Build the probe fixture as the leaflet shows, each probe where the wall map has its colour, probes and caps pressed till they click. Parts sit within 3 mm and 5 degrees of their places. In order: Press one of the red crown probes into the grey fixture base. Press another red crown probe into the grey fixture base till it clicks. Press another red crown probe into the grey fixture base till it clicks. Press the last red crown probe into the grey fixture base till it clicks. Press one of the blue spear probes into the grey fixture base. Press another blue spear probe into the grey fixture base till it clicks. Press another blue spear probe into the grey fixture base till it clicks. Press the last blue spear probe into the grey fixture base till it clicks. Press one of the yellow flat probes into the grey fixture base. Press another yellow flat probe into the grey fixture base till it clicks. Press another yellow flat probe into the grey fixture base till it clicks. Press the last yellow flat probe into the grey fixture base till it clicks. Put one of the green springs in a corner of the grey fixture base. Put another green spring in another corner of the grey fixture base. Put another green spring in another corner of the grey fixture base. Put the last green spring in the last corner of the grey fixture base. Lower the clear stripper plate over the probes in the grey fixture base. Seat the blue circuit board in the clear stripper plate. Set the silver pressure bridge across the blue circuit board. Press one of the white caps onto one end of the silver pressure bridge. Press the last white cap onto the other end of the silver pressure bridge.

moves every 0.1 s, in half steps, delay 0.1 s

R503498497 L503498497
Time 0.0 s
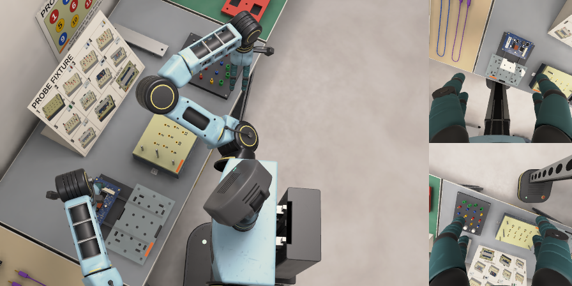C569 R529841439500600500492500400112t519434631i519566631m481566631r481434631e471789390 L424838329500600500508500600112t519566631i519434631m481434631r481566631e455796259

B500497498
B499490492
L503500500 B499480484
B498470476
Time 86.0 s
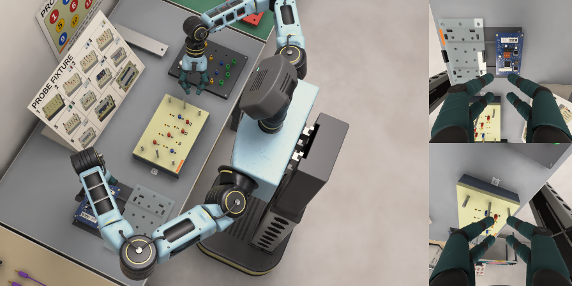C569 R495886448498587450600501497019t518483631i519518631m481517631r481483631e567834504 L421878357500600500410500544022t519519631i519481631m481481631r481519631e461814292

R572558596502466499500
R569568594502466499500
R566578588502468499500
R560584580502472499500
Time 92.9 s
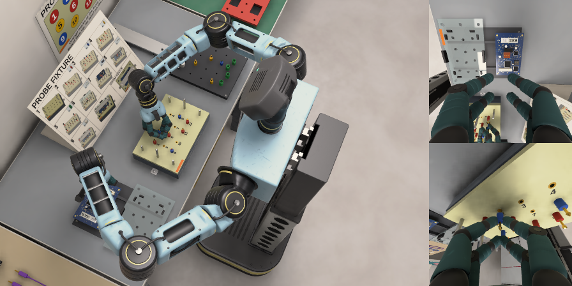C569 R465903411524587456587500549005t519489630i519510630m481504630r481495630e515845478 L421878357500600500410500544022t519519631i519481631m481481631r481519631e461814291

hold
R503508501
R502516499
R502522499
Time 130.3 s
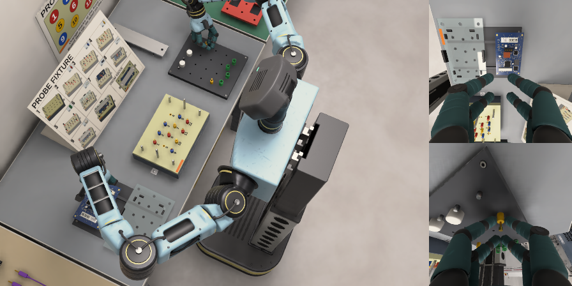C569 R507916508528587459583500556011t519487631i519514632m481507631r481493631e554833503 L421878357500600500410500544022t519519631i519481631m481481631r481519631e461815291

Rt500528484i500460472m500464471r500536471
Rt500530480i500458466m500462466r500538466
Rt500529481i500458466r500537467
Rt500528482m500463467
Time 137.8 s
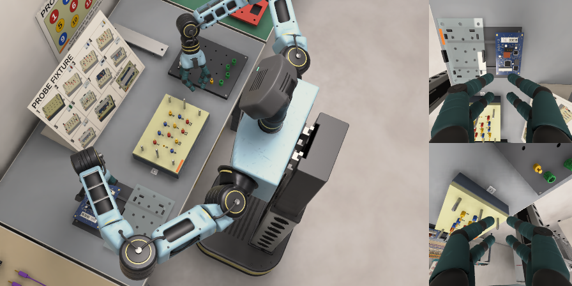C569 R498892454513587452596501527019t519483631i519518631m481517631r481482631e558822504 L421878357500600500410500544022t519519631i519481631m481481631r481519631e461814292

R574590571501504497500
R561592558
R547588542502502499500
R529572524
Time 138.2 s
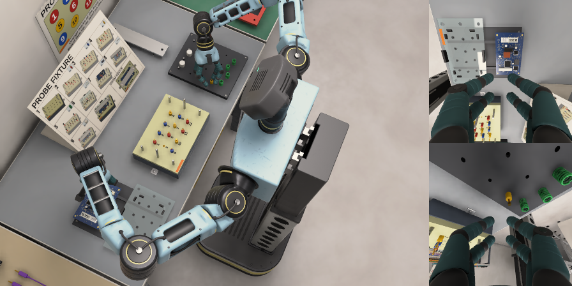C569 R509906465512586451597500525019t519483631i519518631m481517631r481482631e571828505 L421878357500600500410500544022t519519631i519481631m481481631r481519631e461815292

R514556511
R506534504
hold
hold
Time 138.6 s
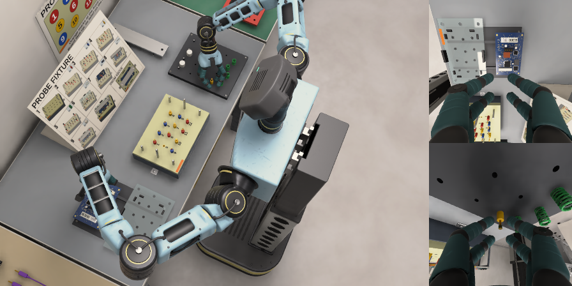C569 R511915467512586451597500525019t519483631i519518631m481517631r481482631e571830505 L421878357500600500410500544022t519519631i519481631m481481631r481519631e461815292

hold
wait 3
Rt500505500i500495500m500495500r500504500
hold
Rt500505500m500494500r500504500
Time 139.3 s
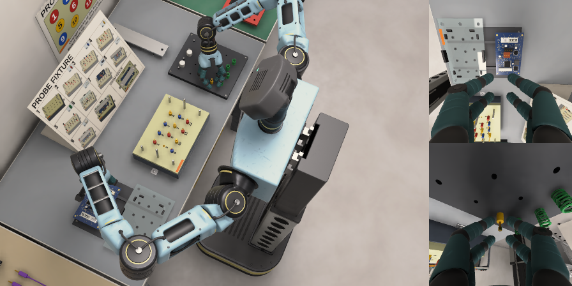C569 R511916467512587452597500525015t519485631i519516631m481516631r481484631e571830505 L421878357500600500410500544022t519519631i519481631m481481631r481519631e461815292

Rt500505500i500495500m500494500r500504500
Rt500503500i500495500m500494500r500504500
Rt500500499i500500499m500494500r500504500
Rt500499499i500500499m500494499r500504500
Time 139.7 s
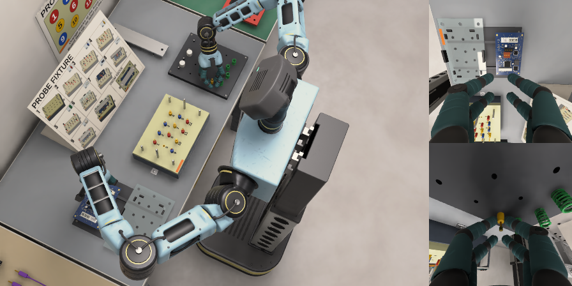C569 R511916467512587452597500525009t519488632i519513632m481509631r481488631e571830505 L421878357500600500410500544022t519519631i519481631m481481631r481519631e461815292

Rr500504500
Rm500498500r500504500
Rr500505500
Rt500505498i500492497m500492496r500508496
Rt500516492i500475487m500475484r500524485
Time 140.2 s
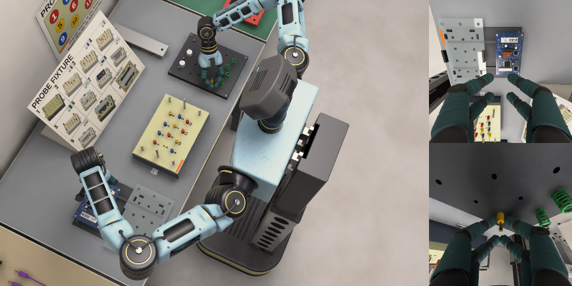C569 R511916467512587452597500525011t519487631i519514631m481506632r481492631e571830505 L421878357500600500410500544022t519519631i519481631m481481631r481519631e461815292

Rt500526485i500462474m500462469r500536471
Rt500528482i500460469m500460464r500539466
R502490499t500527483r500538467
R502476499m500461465
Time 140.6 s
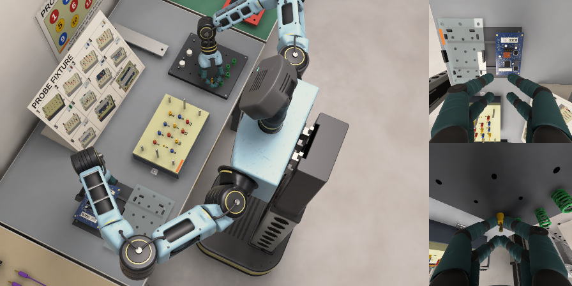C569 R511916467512587452597500525005t519490629i519511630m481504630r481495630e571830505 L421878357500600500410500544022t519519631i519481631m481481631r481519631e461815292

R500452496500502500500t500526484
R496426491
R488406479500506500500
R477396462500512500500
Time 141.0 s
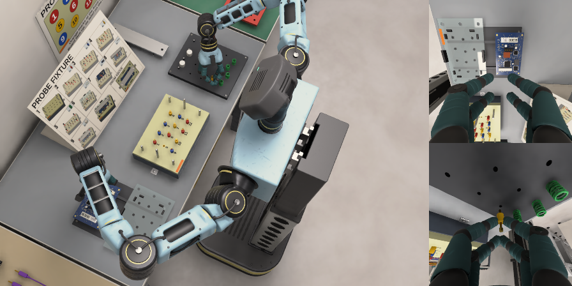C569 R511909467512587452597500524005t519490629i519511630m481504630r481495630e574829504 L421878357500600500410500544022t519519631i519481631m481481631r481519631e461815292

R466398443499518498500
R456408426499524498500
R447422412497528499500
R440436402498532501500
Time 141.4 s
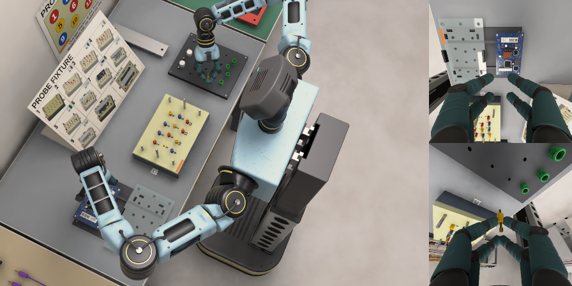C569 R506893459507587451599500515005t519490629i519511630m481504630r481495630e574826504 L421878357500600500410500544022t519519631i519481631m481481631r481519631e461815292

R438452397498534501500
R433464392498534501500
R432474389498536501500
R429482388498536501500e398466482
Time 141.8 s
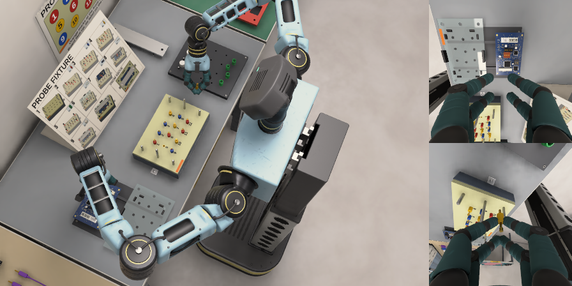C569 R495884443498587451600500497005t519490629i519511630m481504630r481495630e563822504 L421878357500600500410500544022t519519631i519481631m481481631r481519631e461815292

R431492387496538502500
R431502387496538502500
R431510387496538502500
R432518389498538501500
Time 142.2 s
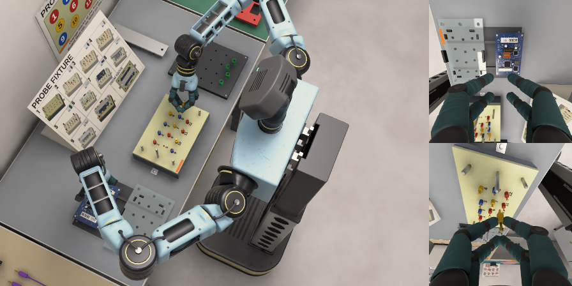C569 R482882424489587452597500476005t519490629i519511630m481504630r481495630e545817500 L421878357500600500410500544022t519519631i519481631m481481631r481519631e461814292

R433530392499536503500
R437544399499534503500
R450558418497528504500e409502426
R468568442497520504500
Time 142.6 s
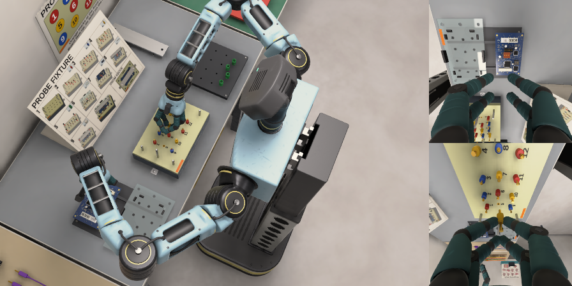C569 R470887407479587456590500457005t519490629i519511630m481504630r481495630e526814489 L421878357500600500410500544022t519519631i519481631m481481631r481519631e461814292

R485568469
R497558488
R501542497
Rt500525485i500460468
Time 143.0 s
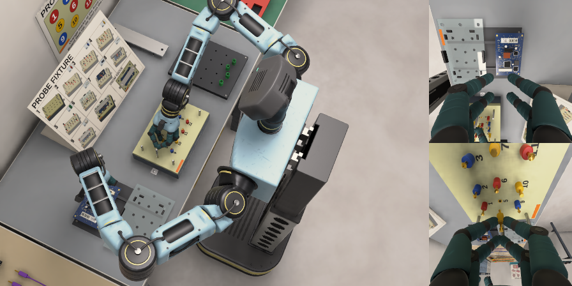C569 R466897399475587457586500449005t519490629i519511630m481504630r481495630e517817482 L421878357500600500410500544022t519519631i519481631m481481631r481519631e461814292

hold
hold
hold
hold
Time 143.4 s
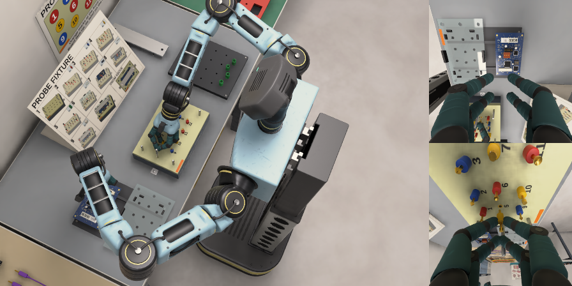C569 R466900399474587457586500449005t519490629i519511630m481504630r481495630e516819481 L421878357500600500410500544022t519519631i519481631m481481631r481519631e461814292

R503500501
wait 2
R505504502
R507508501
R507510501
R504508500
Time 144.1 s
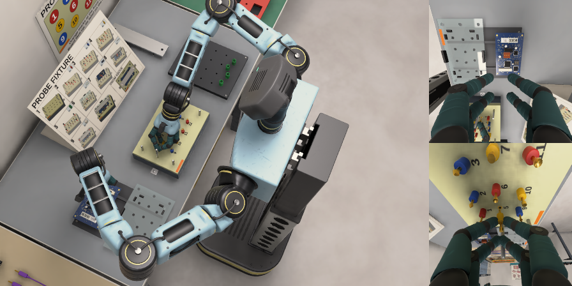C569 R466901399474587457586500449005t519490629i519511630m481504630r481495630e516819481 L421878357500600500410500544022t519519631i519481631m481481631r481519631e461814292

R502508499
R501506497
R502506499
R503506501
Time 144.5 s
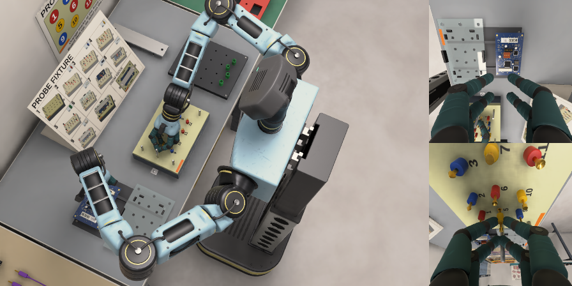C569 R466903399474587457586500449005t519490629i519511630m481504630r481495630e516820481 L421878357500600500410500544022t519519631i519481631m481481631r481519631e461814292

hold
hold
hold
R503508501
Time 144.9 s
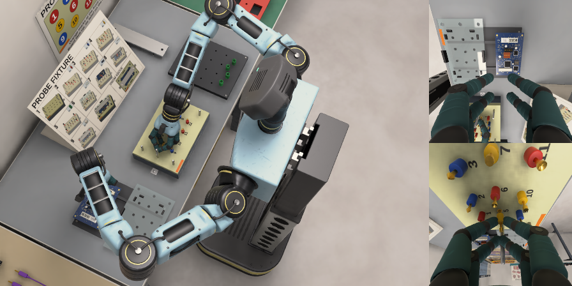C569 R466903399474587457586500449005t519490629i519511630m481504630r481495630e516820481 L421878357500600500410500544022t519519631i519481631m481481631r481519631e461814292

R501516502
R502522504
R501522502
R501520502
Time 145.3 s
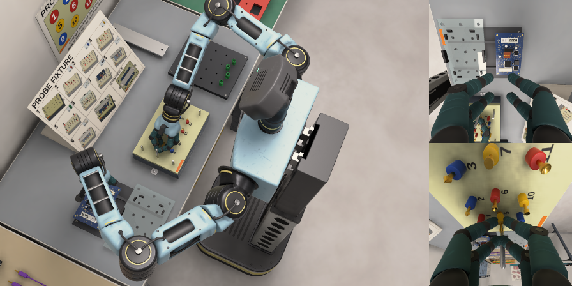C569 R466905399474586457586500449005t518490629i519511630m481504630r481495630e515821481 L421878357500600500410500544022t519519631i519481631m481481631r481519631e461814292

R501516502
hold
hold
hold
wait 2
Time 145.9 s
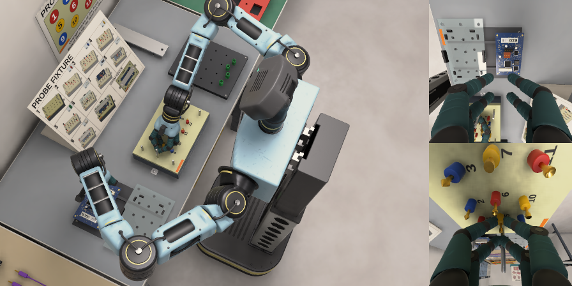C569 R466906399474587457586500449005t518490629i519511630m481504630r481495630e515822481 L421878357500600500410500544022t519519631i519481631m481481631r481519631e461814292

R503506501t500513494i500477487m500477486r500522487
R503504501t500500499i500499500m500501500r500501500
R503502501t500498500i500502500m500502500r500498500
Rt500496500i500504500m500504500r500496500
R503498501t500493501i500507500m500511500r500489500
R503494501500500500500t500490502i500509501m500512500
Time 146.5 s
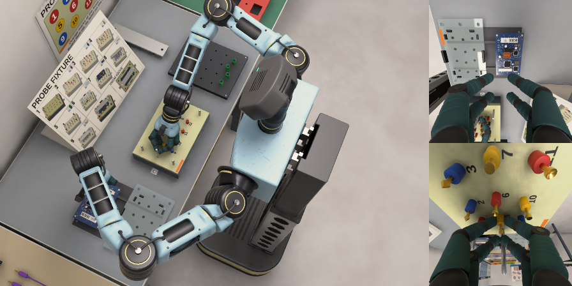C569 R466906399474587457586500449010t518487629i519513630m481507631r481492631e515822481 L421878357500600500410500544022t519519631i519481631m481481631r481519631e461814292

R503478501t500494501i500508501r500491500e502484499
R505462502t500499501i500502501m500506500r500495500e505476502
R513438514500498500500e525460519
R528422531500494500500
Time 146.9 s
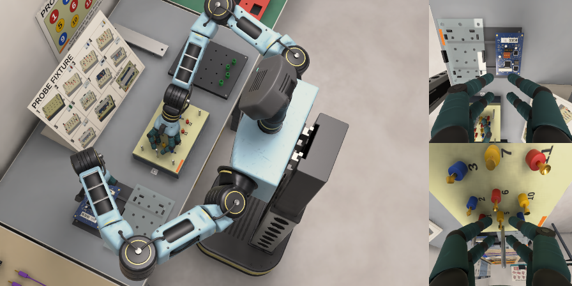C569 R466904399474587457586500449025t518479630i519521631m481518631r481482631e516820481 L421878357500600500410500544022t519519631i519481631m481481631r481519631e461814291

R549422556502486499500
R566430577504482498500
R577446592504478498500
R585460599503476496500
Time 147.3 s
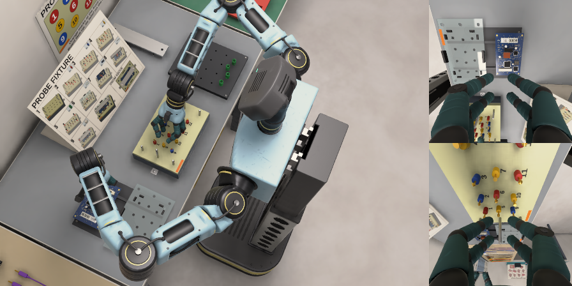C569 R472891407477587457588501453023t518481631i519520631m481519631r481481631e526814489 L421878357500600500410500544022t519519631i519481631m481481631r481519631e461815291

R589474604503474496500
R590484606503474496500
R590494606505474497500e632526539
R590502606505474497500e635528529
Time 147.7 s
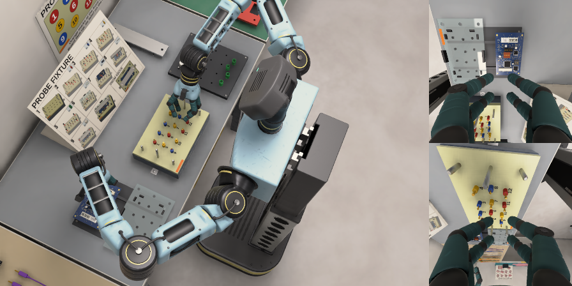C569 R486886424483588456594501466022t518481631i519519631m481519631r481481631e548816501 L421878357500600500410500544022t519519631i519481631m481481631r481519631e461815291

R590512606505474496500
R589520604505474496500
R588530602505474497500
R586540601505474497500
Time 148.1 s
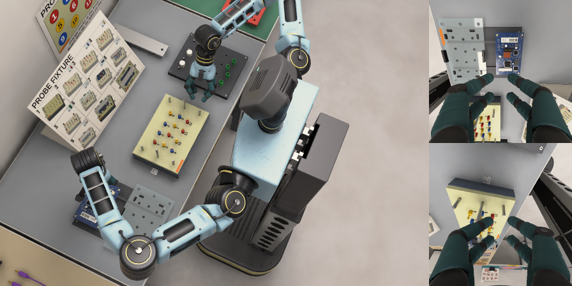C569 R500887442490589456598501479022t518481631i519519631m481519631r481481631e571822504 L421878357500600500410500544022t519519631i519481631m481481631r481519631e461814292

R580556595505476497500
R574570586505478497500
R559578567505484497500
R546580549504488498500
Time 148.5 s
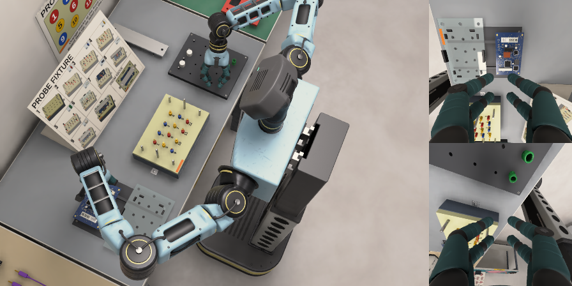C569 R513895458496590456600501493022t518481631i519519631m481519631r481481631e588829501 L421878357500600500410500544022t519519631i519481631m481481631r481519631e461814292

R527570529
R516556515
R507534506502498499500
hold
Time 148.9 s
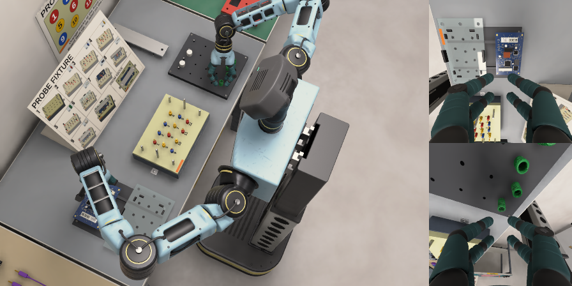C569 R519907465499590457600500498022t518481631i519519631m481519631r481481631e591831500 L421878357500600500410500544022t519519631i519481631m481481631r481519631e461814292

hold
hold
hold
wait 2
R504510498
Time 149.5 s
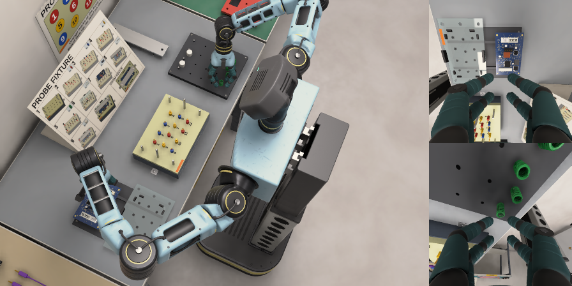C569 R519909465499591457600500498022t518481631i519519631m481519631r481481631e590831501 L421878357500600500410500544022t519519631i519481631m481481631r481519631e461814292

R503522496
R503530496
R502530499
R502520499
